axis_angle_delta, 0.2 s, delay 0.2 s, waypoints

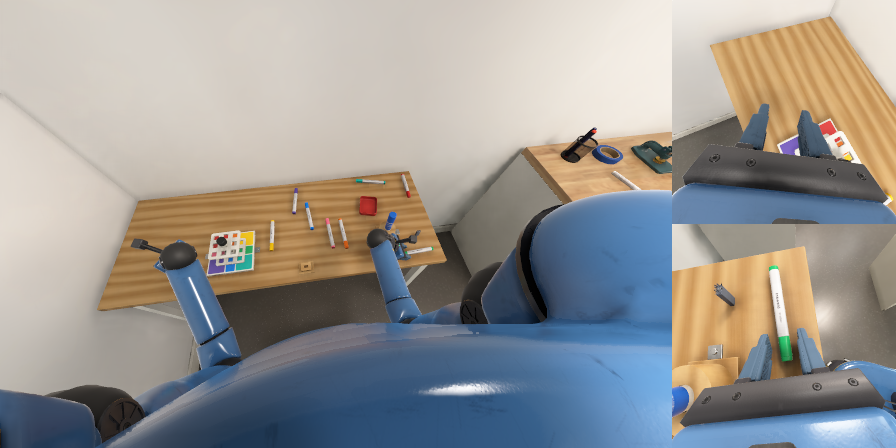R 381 -392 21, -5 -64 -77, -100 8 0, 37. L 515 424 188, 45 54 -71, 76 -65 0, 42. Base. Camera 96 -18 872, 50 -14 -86, -27 -96 0

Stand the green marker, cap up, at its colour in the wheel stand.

right position: 0.0 0.0 0.0; gripper: 0.0
left position: 0.0 0.0 0.0; rotation: -0.99 0.09 0.10 0.4
